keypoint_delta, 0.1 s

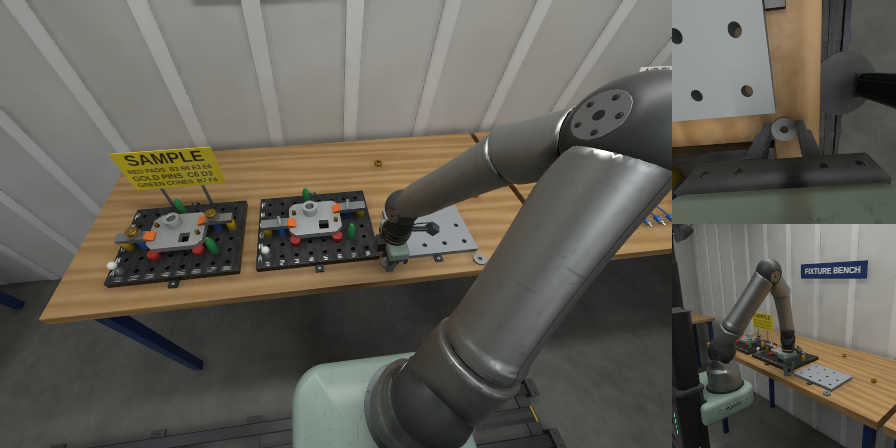R 146 653 394, 1 100 0, 12 0 -99, 35. Base. Camera 666, 0 78 63, 100 0 0

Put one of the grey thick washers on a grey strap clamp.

R500500500501500490499500510 B500500500
